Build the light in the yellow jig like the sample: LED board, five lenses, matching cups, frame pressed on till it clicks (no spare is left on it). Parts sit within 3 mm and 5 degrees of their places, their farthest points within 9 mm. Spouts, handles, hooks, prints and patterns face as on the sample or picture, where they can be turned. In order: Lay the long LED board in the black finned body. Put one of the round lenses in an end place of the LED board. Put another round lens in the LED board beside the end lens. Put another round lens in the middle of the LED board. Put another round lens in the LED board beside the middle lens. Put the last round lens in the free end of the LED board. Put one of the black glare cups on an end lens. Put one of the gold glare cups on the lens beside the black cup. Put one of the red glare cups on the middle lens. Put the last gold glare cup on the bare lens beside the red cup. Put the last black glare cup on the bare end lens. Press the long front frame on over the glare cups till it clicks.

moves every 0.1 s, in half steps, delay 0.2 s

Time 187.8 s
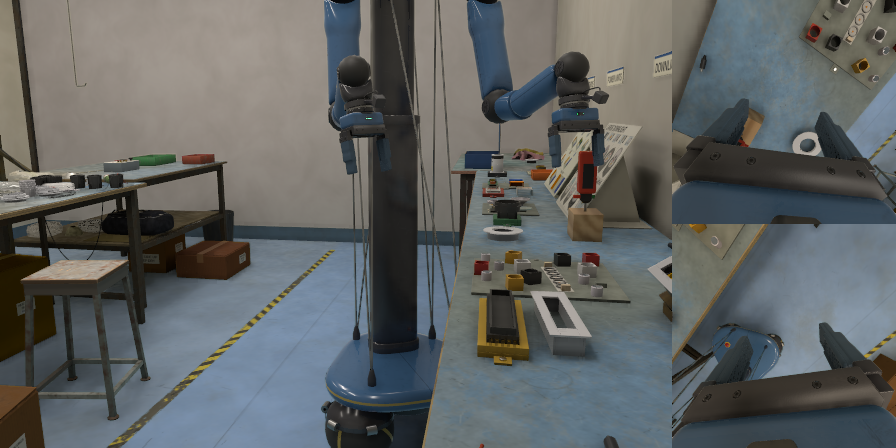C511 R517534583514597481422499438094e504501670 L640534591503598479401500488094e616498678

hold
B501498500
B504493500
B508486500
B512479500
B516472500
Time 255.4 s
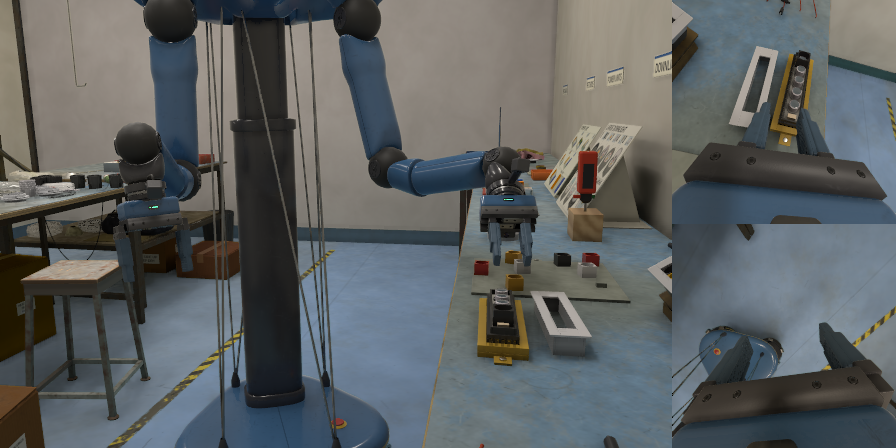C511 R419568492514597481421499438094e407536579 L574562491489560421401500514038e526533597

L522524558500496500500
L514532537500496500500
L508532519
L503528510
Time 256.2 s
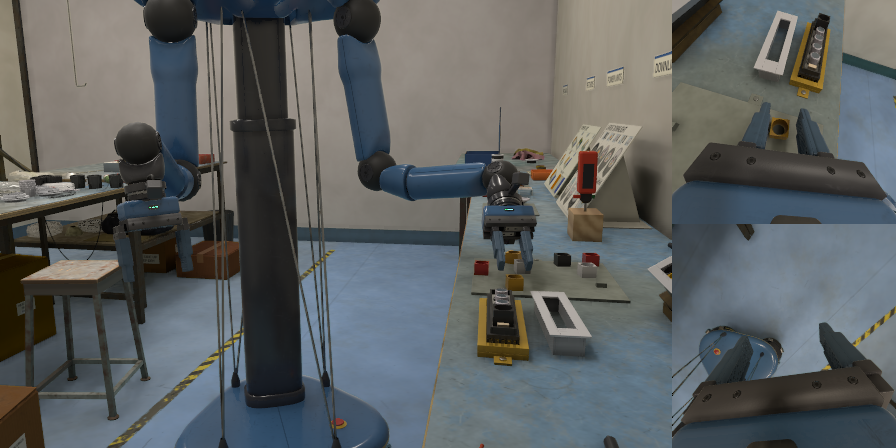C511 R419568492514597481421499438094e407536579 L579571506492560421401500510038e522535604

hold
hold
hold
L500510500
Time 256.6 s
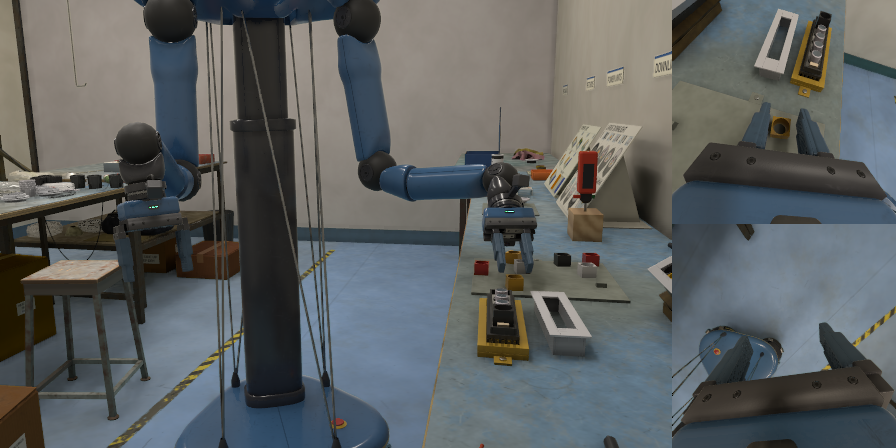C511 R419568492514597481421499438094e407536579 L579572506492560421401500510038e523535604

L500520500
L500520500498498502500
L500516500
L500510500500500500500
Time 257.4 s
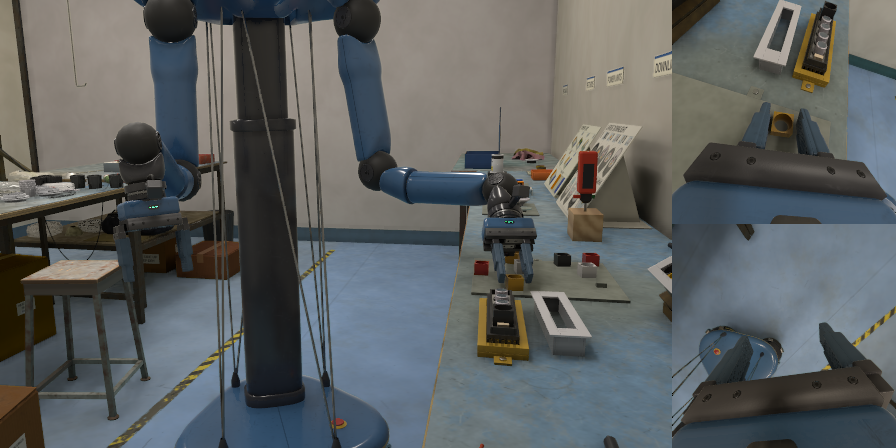C511 R419568492514597481421499438094e407536579 L579577506492560420400500510038e523535604

L500500502500500500486
hold
hold
hold
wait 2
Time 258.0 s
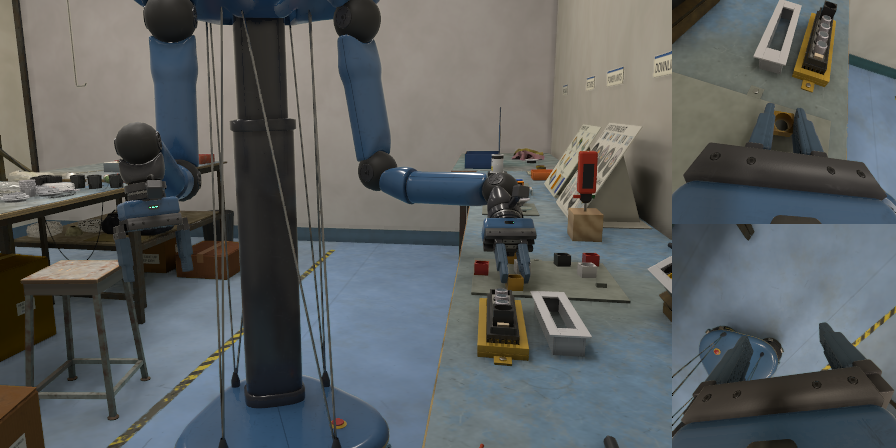C511 R419568492514597481421499438094e407536579 L579577506492560420400500510028e523535604

L500492498500500500496
L500478498
L497460492
L492442483500502500500
L484438461500504500500
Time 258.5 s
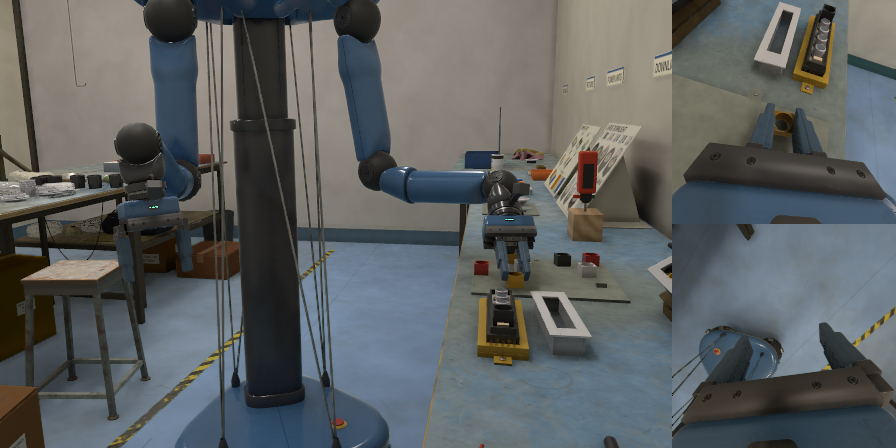C511 R419568492514597481421499438094e407536579 L579573506492560420400500510027e523535603

L473448436500506500500
L467466419500508500500
L466484409500508500500
L464496407500508500500
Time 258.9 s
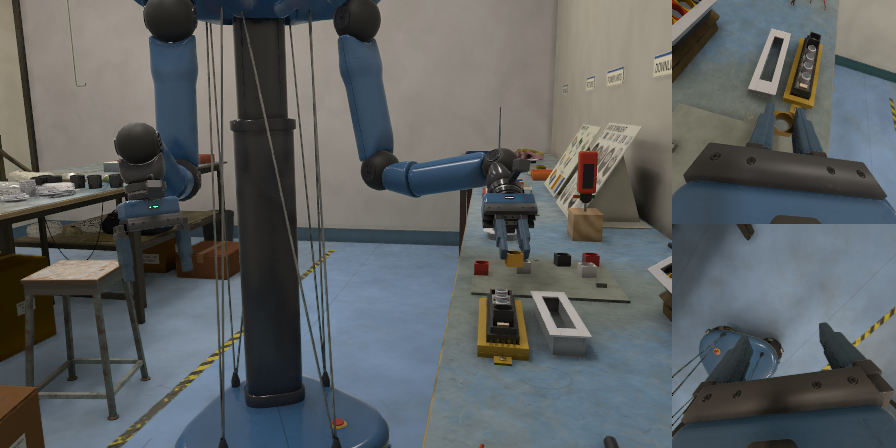C511 R419568492514597481421499438094e407536579 L575561495489560421401500513027e526534597

L464498407500508500500
L465500411500506500500
L467500417498506500500
L470500425498506500500
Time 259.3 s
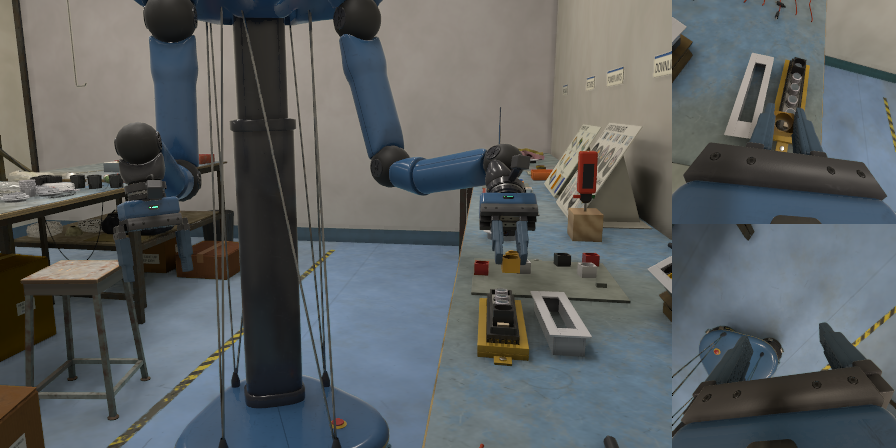C511 R420568492514597481421499438094e407536579 L567560474484560422402500519027e531529584

L475502434500504500500
L480504448500504500500
L483506457
L487508467500502500500
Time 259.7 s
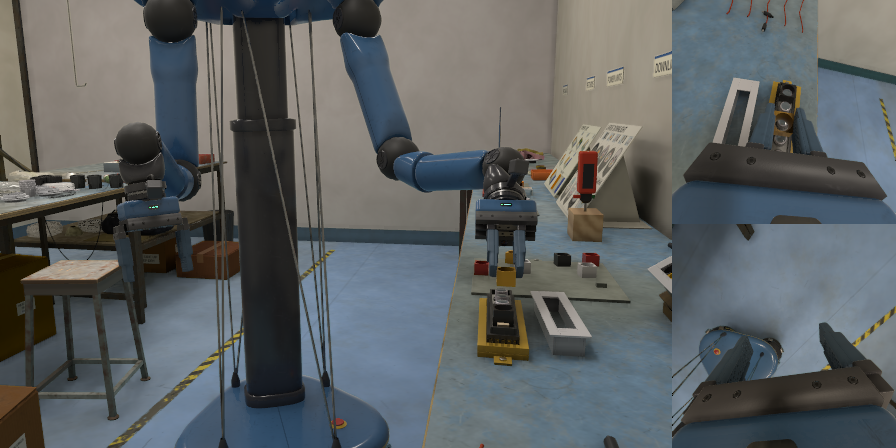C511 R419568492514597481421499438094e407536579 L561561458481560422403500523027e533524572

L489510475
L494510483
L495512490
L498508496
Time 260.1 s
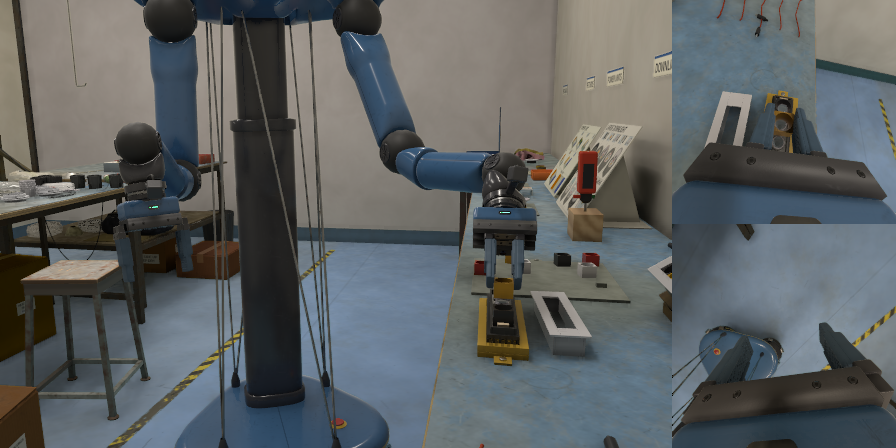C511 R419568492514597481421499438094e407536579 L558563450480560423403499525027e534521567

L500504500
L500502500
hold
hold
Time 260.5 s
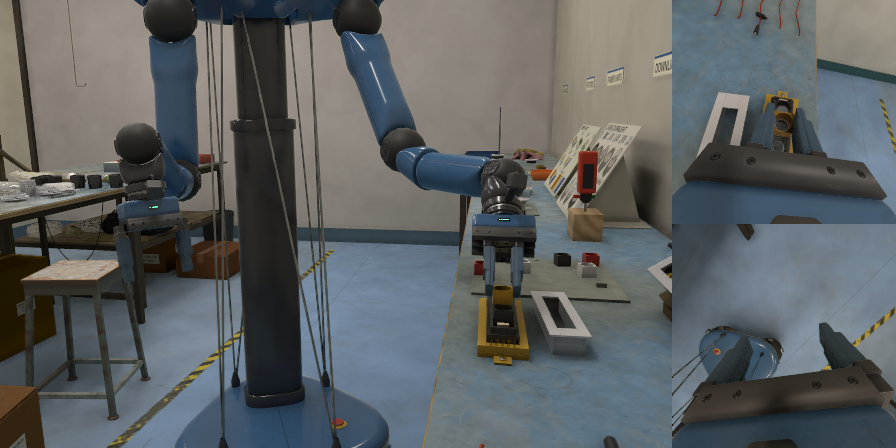C511 R419568492514597481421499438094e407536579 L557565450480560422403500525027e534520567

hold
L502502502
L502506502
L500506500
L500506500
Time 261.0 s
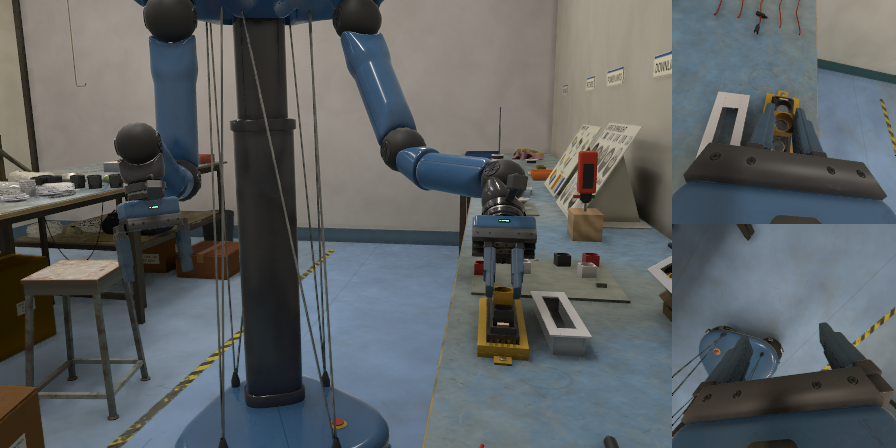C511 R419568492514597481421499438094e407536579 L558565450480560422403500525027e534520567

L500510500
L500512500
L500512500
L500512502
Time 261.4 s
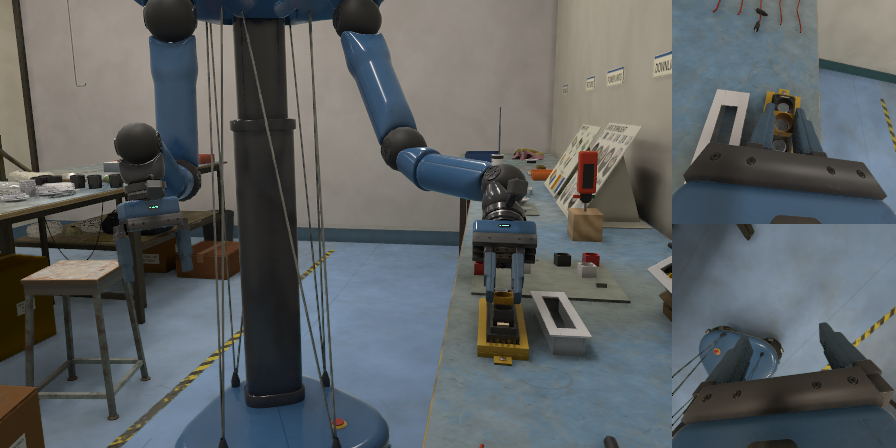C511 R419568492514597481421499438094e407536579 L558568450480560422403500525027e535520566

L500506500
L498504500
hold
hold
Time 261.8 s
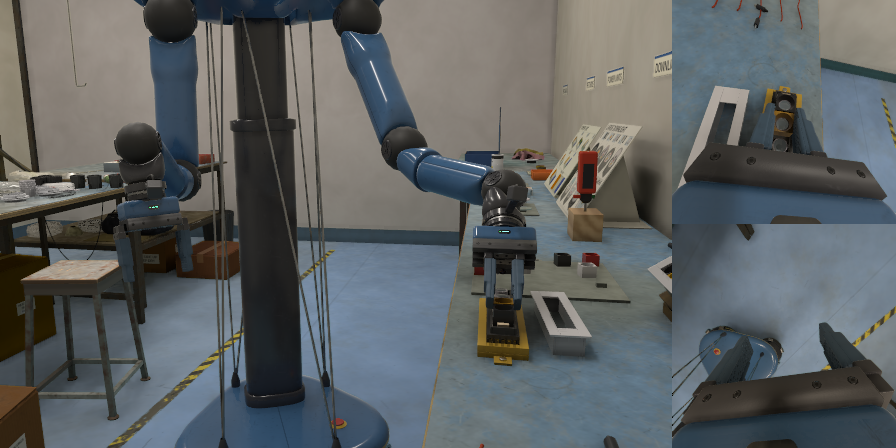C511 R419568492514597481421499438094e407536579 L558569450480560422403500525027e535520566

hold
L500500500500500500511
hold
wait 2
L500490504
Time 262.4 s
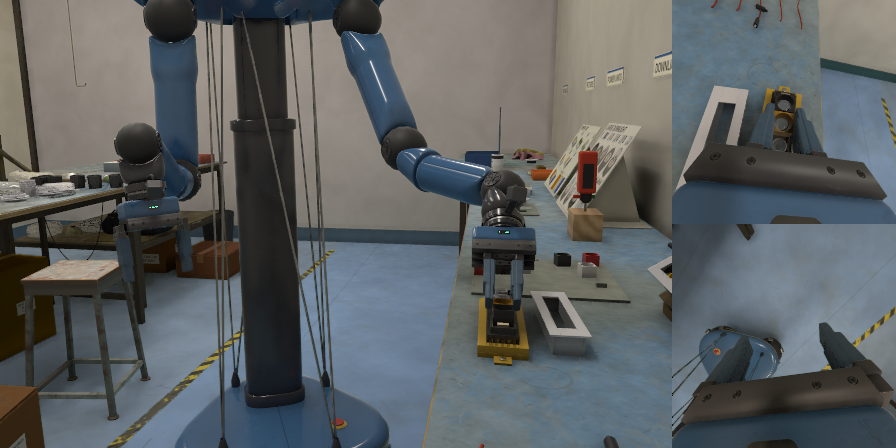C511 R419568492514597481421499438094e407536579 L558570450480560422403500525038e535520566

L501476510
L505470530
L510468557500502500500
L513476583
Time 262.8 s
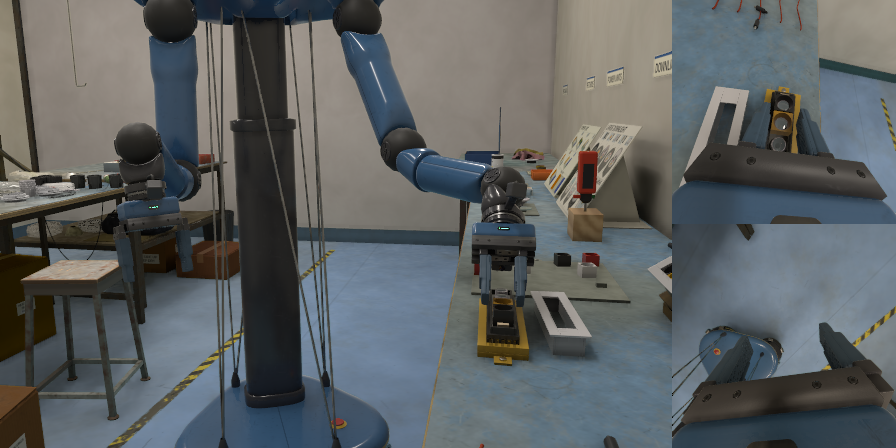C511 R419568492514597481421499438094e407536579 L558566451480560422403500525038e534522569

L514486599500502500500
L515496607
L517500607500504500500
L517500607
